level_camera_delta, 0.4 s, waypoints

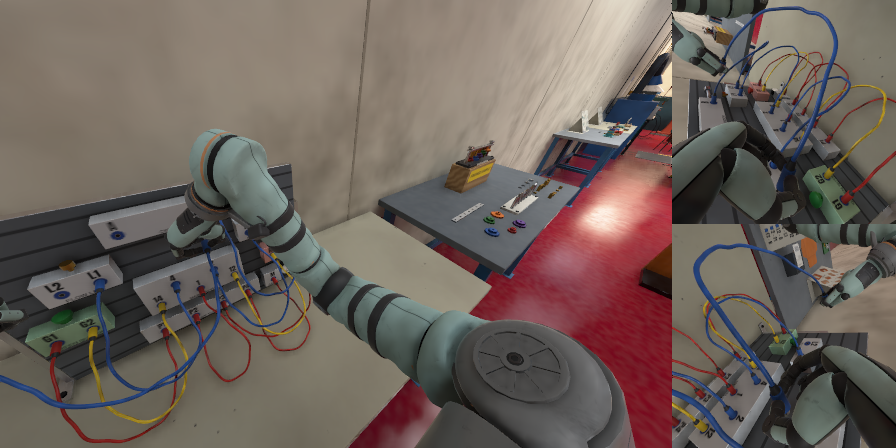R -225 279 313, -11 85 52, -87 17 -46, 2, tips 15 27 90, 18 47 92, 5 37 54. L -438 303 155, -46 86 22, -68 -17 -72, 3, tips 16 -28 91, 15 -48 91, 5 -38 54. Base. Head -38 31. Camera 636, 3 57 82, 100 -5 0

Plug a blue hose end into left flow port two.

R457502496506484503498t502513493i500487492m500500499 L495525557495518496497t501486493i503513492m500500499
